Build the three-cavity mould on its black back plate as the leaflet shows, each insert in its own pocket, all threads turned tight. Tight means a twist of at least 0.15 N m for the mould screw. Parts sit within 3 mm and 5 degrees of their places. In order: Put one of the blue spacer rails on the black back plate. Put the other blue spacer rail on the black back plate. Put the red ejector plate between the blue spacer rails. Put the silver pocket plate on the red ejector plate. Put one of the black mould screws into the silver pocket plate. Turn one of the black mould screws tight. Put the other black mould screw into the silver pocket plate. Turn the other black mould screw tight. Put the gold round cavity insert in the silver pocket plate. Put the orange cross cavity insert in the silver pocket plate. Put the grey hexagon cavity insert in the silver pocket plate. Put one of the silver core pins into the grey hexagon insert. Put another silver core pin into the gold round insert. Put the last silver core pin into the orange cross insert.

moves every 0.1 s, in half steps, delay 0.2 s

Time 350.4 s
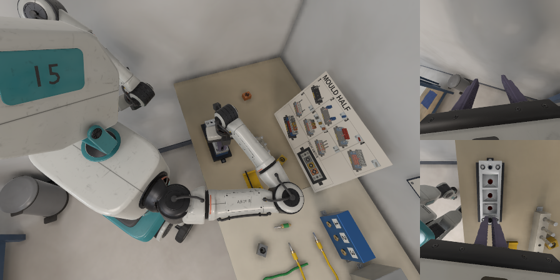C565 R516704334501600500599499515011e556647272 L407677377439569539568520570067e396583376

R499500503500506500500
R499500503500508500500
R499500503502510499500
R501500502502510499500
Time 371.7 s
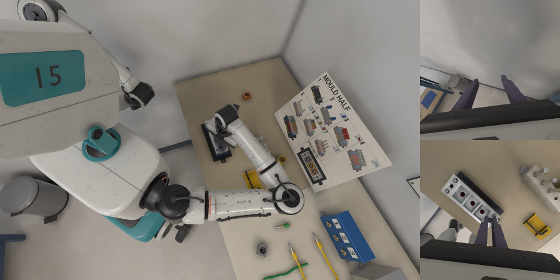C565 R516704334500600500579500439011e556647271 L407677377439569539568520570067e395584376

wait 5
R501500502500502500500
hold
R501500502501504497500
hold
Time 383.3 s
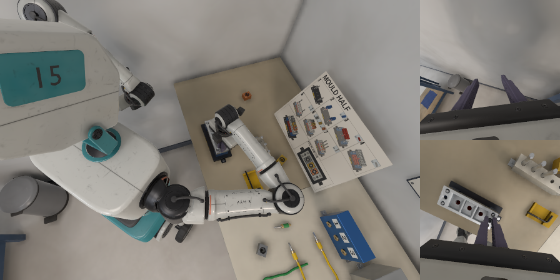C565 R516704334501600500562500421011e556647272 L407677377439569539568520570067e395584376

R500500500500504500500
hold
hold
hold
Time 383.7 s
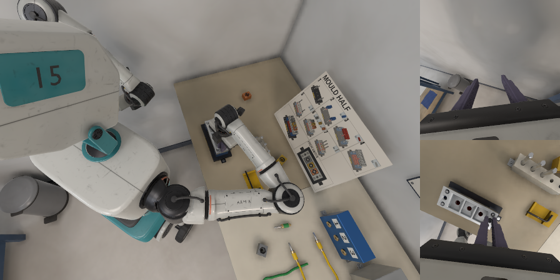C565 R516704334501600500560500420011e556647271 L407677377439569539568520570067e395584376

R500500500500502500500
hold
R500500500500504500500
hold
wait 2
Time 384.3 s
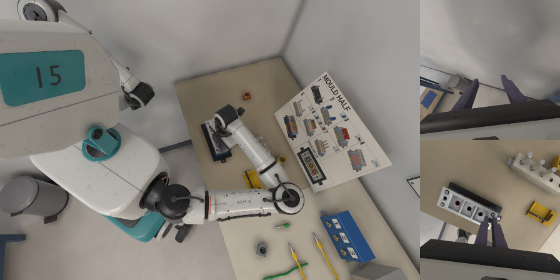C565 R516704334501600500559500420011e556647271 L407677377439569539568520570067e395584376

R500500500500502500500
hold
R500500500500502500500
hold
R500500500500504500500
hold
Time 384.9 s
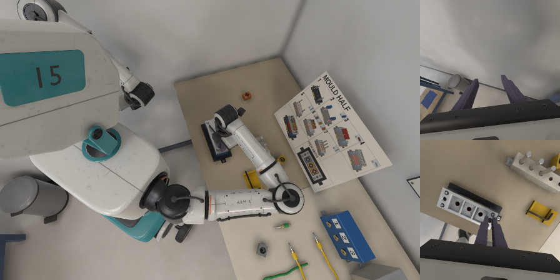C565 R516704334501600500558500419011e556647271 L407677377439569539568520570067e395584376

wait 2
R500500500500502500500
hold
R500500500500502500500
R500500500500504500500
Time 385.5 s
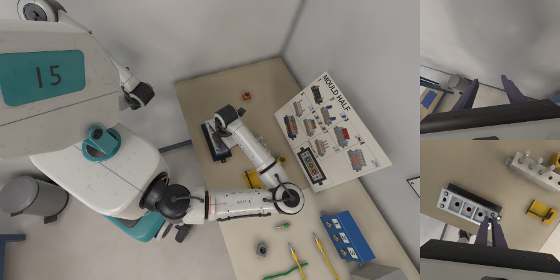C565 R516704334501600500557500418011e556647271 L407677377439569539568520570067e395584376

hold
hold
hold
R500500500500502500500
hold
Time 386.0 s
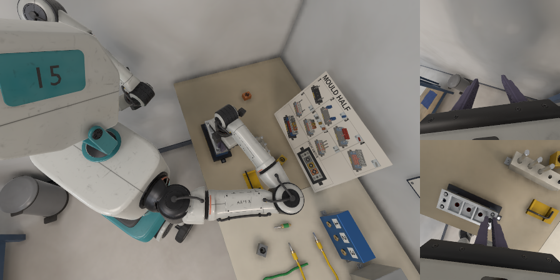C565 R516704334501600500556500417011e556647271 L407677377439569539568520570067e395584376

R500500500500504500500
hold
hold
hold
R500500500500502500500
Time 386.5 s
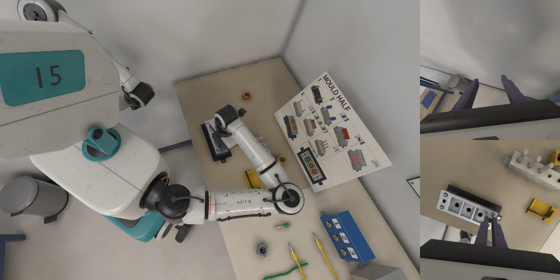C565 R516704334501600500555500416011e556647271 L407677377439569539568520570067e395584376

hold
R500500500500502500500
hold
hold
hold
R500500500500502500500
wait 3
R500500500500502500500
hold
R500500500500502500500
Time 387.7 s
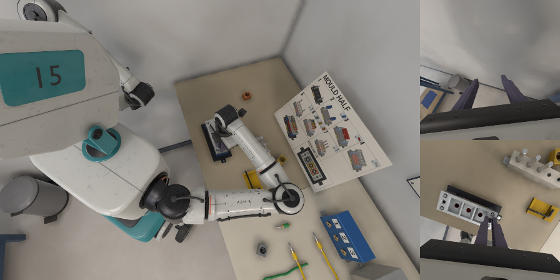C565 R516704334501600500553500415011e556647271 L407677377439569539568520570067e395584376

hold
R500500500500504500500
hold
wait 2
R500500500500502500500
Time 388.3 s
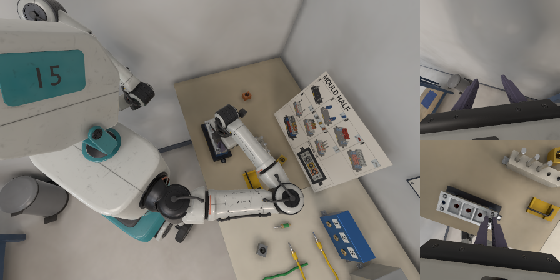C565 R516704334501600500552500414011e556647271 L407677377439569539568520570067e395584376

hold
R500500500500504500500
hold
hold
hold
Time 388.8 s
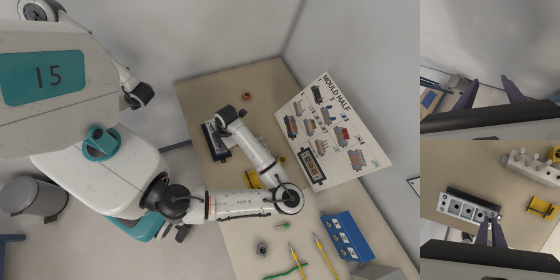C565 R516704334501600500551500414011e556647271 L407677377439569539568520570067e395584376

R500500500500502500500
hold
R500500500500504500500
hold
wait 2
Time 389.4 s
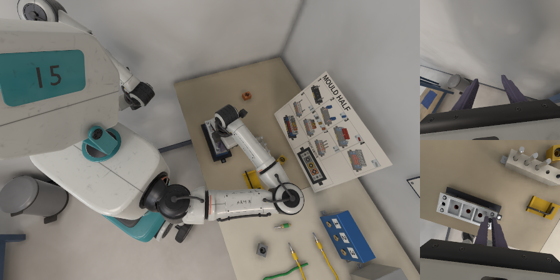C565 R516704334501600500549500413011e556647271 L407677377439569539568520570067e395584376

R500500500500502500500
hold
R500500500500504500500
hold
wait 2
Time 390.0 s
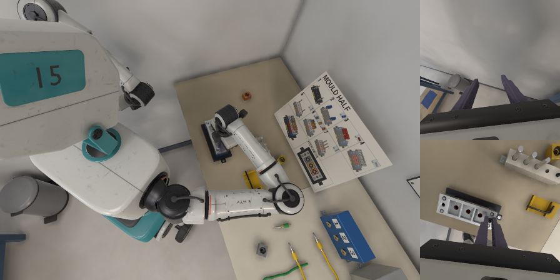C565 R516704334501600500548500412011e556647271 L407677377439569539568520570067e395584376

R500500500500502500500
hold
R500500500500504500500
hold
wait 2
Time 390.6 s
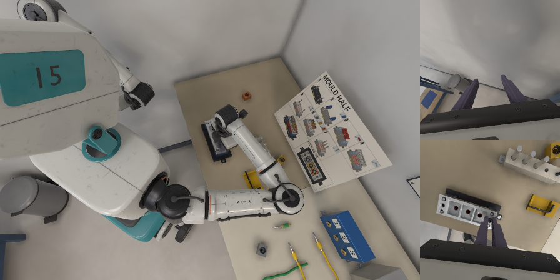C565 R516704334501600500547500412011e556647271 L407677377439569539568520570067e395584376

R500500500500504500500
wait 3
R501500502500504500500
hold
hold
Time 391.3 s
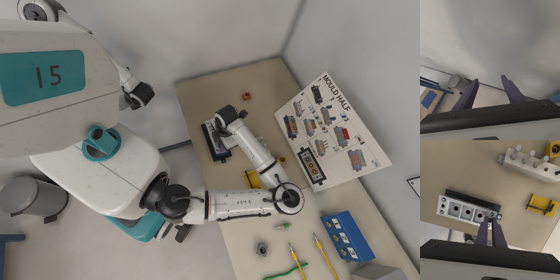C565 R516704334501600500546500411011e556647271 L407677377439569539568520570067e395584376

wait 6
R500500500500504500500
hold
hold
R498500501500504500500
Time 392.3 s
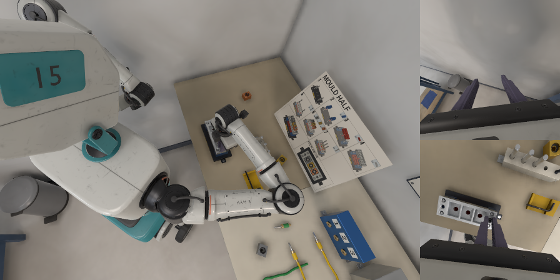C565 R516704334500600500544500410011e556647271 L407677377439569539568520570067e395584376

hold
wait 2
R500500500500504500500
hold
hold
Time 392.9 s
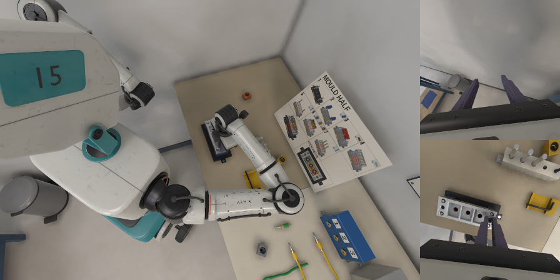C565 R516704334500600500543500410011e556647271 L407677377439569539568520570067e395584376

hold
R498500501500504500500
hold
hold
R500500500500504500500
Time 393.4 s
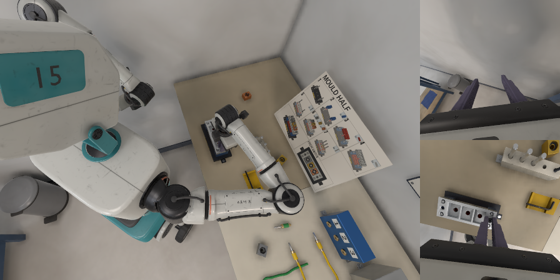C565 R516704334501600500542500409011e556647271 L407677377439569539568520570067e395584376

hold
hold
hold
R499500503500504500500
hold
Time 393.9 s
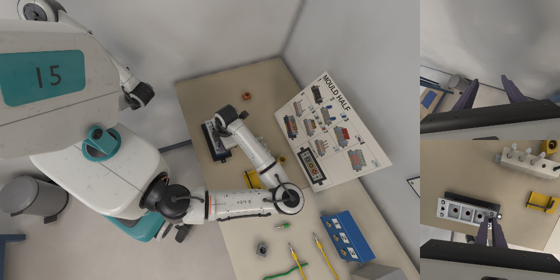C565 R516704334501600500541500409011e556647271 L407677377439569539568520570067e395584376

hold
R500500500500504500500
hold
hold
hold
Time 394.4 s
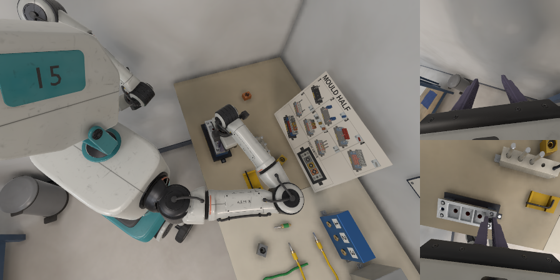C565 R516704334500600500539500408011e556647271 L407677377439569539568520570067e395584376

R499500503500504500500
hold
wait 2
R500500500500504500500
hold
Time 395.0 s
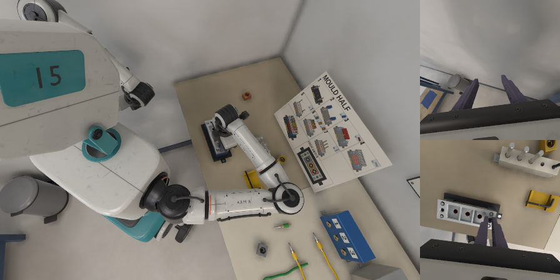C565 R516704334501600500538500408011e556647272 L407677377439569539568520570067e395584376

hold
hold
R498500501500504500500
hold
hold
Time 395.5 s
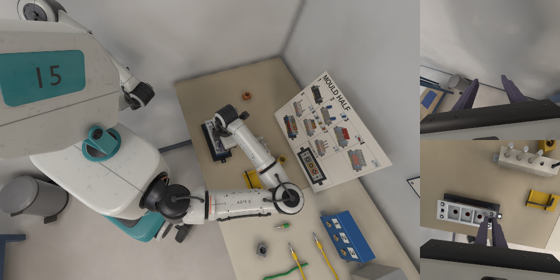C565 R516704334500600500537500407011e556647271 L407677377439569539568520570067e395584376

hold
R498500501500502500511
hold
R498498501
Re499492503
hold
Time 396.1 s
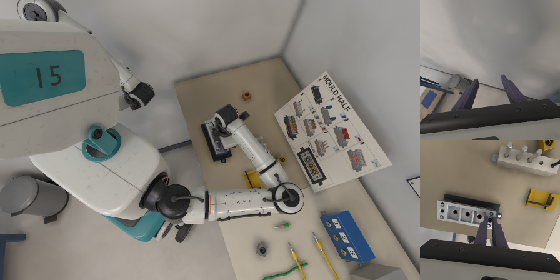C565 R516704334501600500536500407022e556647272 L407677377439569539568520570067e395584376

hold
hold
hold
R502486499
R508470498500500500507
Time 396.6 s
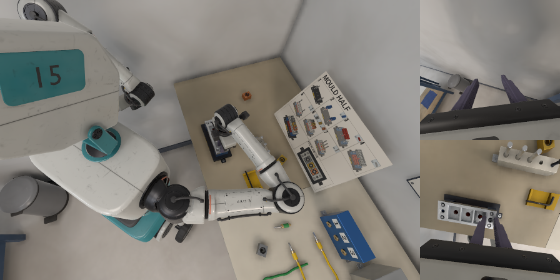C565 R516704334501600500536500407022e556646272 L407677377439569539568520570067e395584376

R533468489
R559474480500502500500
R582480470
R595486465500502500500
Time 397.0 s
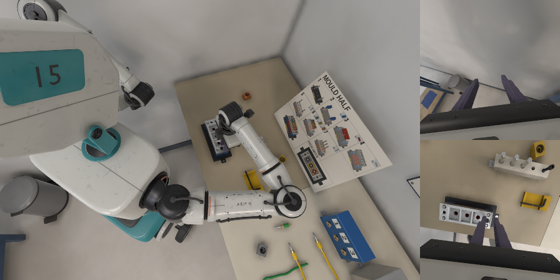C565 R523698332501600500535500406030e556644266 L406677377439569539568520570067e395584377

R598492466500502500500
R598494466500502500500
R599496465499502498500
R599500465499502498500
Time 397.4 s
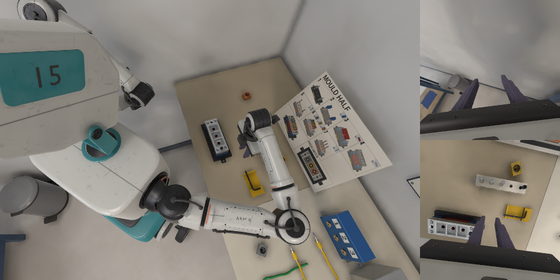C565 R544696324499600500534501406029e555644251 L407677377439569539568520570067e395584377

R599502465
R596504467499502498500
R578510472501504497500
R554516482
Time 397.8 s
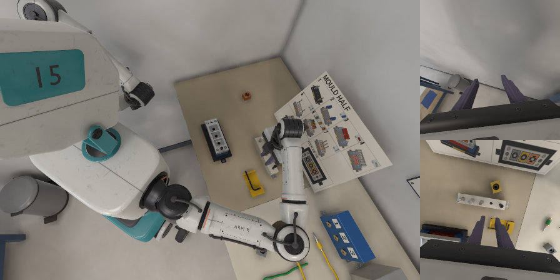C565 R566696316499600500532500405029e553644244 L407677377439569539568520570067e395584377

R528516492
R508514498
hold
R500504500500500500500
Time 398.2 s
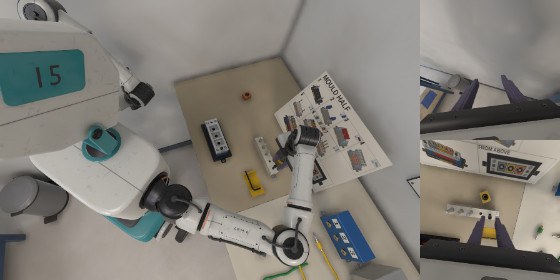C565 R573699313500600500531500405029e552644242 L407677377439569539568520570067e395584376

hold
hold
hold
R498506501
R498514501
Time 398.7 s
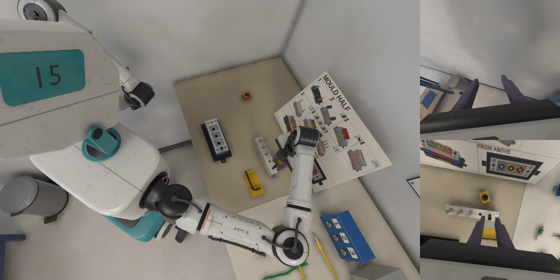C565 R573700313500600500531500405029e552644242 L407677377439569539568520570067e395584376

R500518500
R500516500
R498514501500498500500
R500514500500498500471
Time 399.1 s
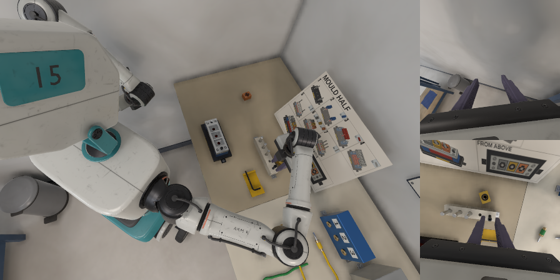C565 R573703314500600500531500405029e552645242 L407677377439569539568520570067e395584376

R500512500
R500508500
hold
hold
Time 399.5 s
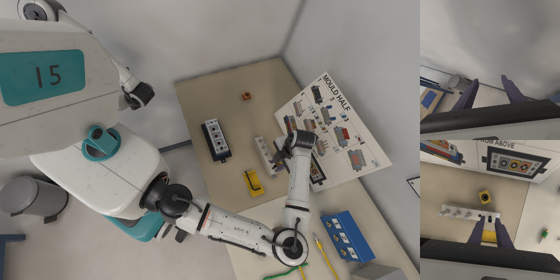C565 R573705314500600500532500405024e552645241 L407677377439569539568520570067e395584376

hold
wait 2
R500488500
R498472501
R499456503
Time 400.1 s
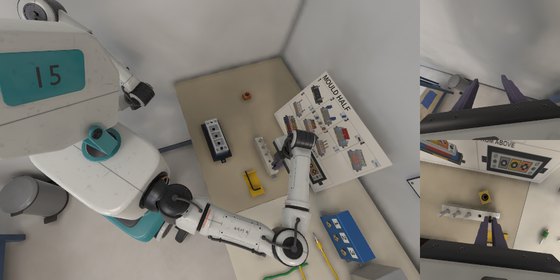C565 R573705313500600500532500405011e552645241 L407677377439569539568520570067e395584376

R496444505
R475444520500494500500e507486521 Le498500501
R450452538500488500500
R429464554498486501500
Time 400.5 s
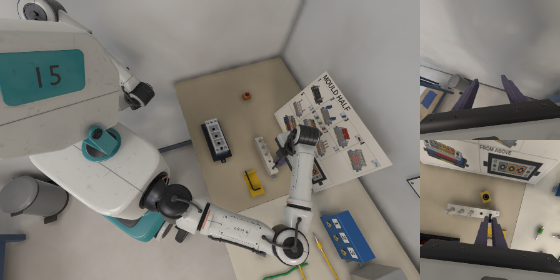C565 R572695315500600501533501405011e553643244 L407677377439569539568520570067e395584377

R418474564498484501500
R416482568500480500500
R415486566501480502500
R413490567501482502500
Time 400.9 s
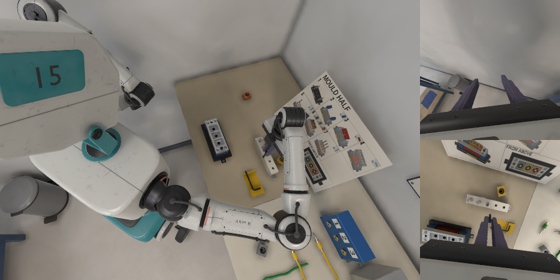C565 R556688327501600500544500410011e556642257 L407677377439569539568520570067e395584377

R414492568501482502500e499490580
R414494568501480502500e493476581
R413496567500480500500e488474584
R413498567500482500500e483482586
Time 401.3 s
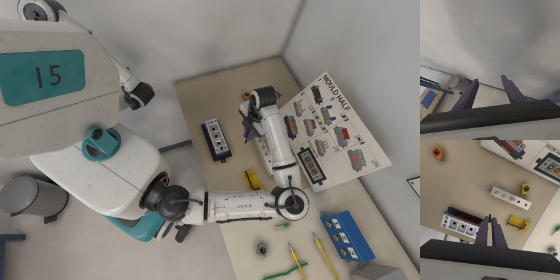C565 R537685342500600500556500417011e556639275 L407677377439569539568520570067e395584376

R414500568501482502500e476486587
R414502568501482502500e471476581
R417504565503482501500e464476581
R432508552503486501500e469490562
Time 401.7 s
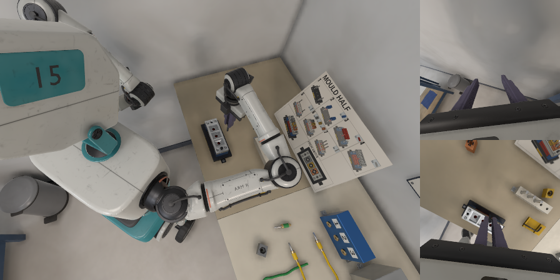C565 R516685359500600499569499428010e550634295 L407677377439569539568520570067e395584377

R454512536503490501500
R476514519501494502500
R492514506
R500508500
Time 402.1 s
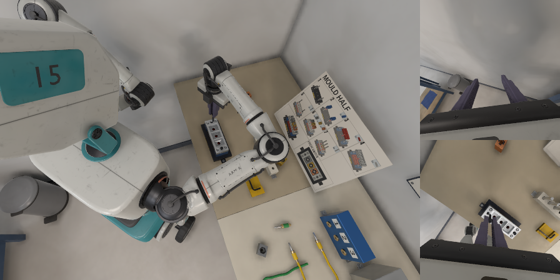C565 R505688368500600500575500434010e545633306 L407677377439569539568520570067e395584377

R502504499
hold
hold
hold
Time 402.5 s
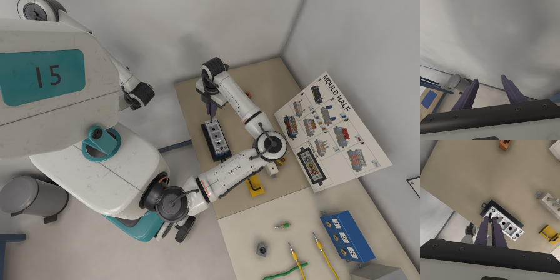C565 R505689368499600500575501434010e545634306 L407677377439569539568520570067e395584377

R502502499
R504506498
R504508498
R502510499
R500510500
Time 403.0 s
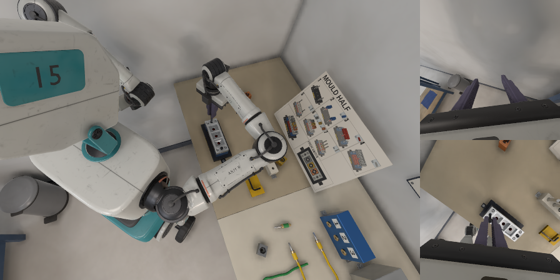C565 R505690368499600500575500434010e546635305 L407677377439569539568520570067e395584377

R498510501
R498510501
R497512499
R497512499
